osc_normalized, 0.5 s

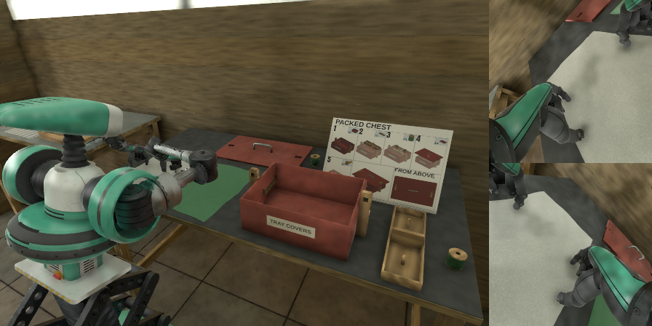R 563 119 815, -1 0 -100, 98 18 -1, 44, tips 15 6 124, 15 87 125, 6 44 74, -10 40 66, -21 39 59. L 567 327 815, -1 1 -100, -98 18 1, 44, tips 15 -7 125, 15 -87 125, 6 -44 74, -10 -40 66, -21 -39 60. Base. Camera -332 -797 1499, 77 44 -47, 47 -88 -6

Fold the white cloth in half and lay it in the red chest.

[-0.043, 0.011, 0.006, 0.000, 0.000, 0.000, 0.54, 0.003, 0.100, -0.001, 0.002, -0.103, -0.002, 0.000, 0.000, 0.000, 0.000, 0.000, 0.000, 0.000, 0.000, 0.000, -0.041, -0.008, 0.030, 0.000, 0.000, 0.000, 0.50, -0.003, -0.090, 0.000, -0.004, 0.106, -0.001, 0.000, 0.000, 0.000, 0.000, 0.000, 0.000, 0.000, 0.000, 0.000, 0.000, 0.000, 0.000]
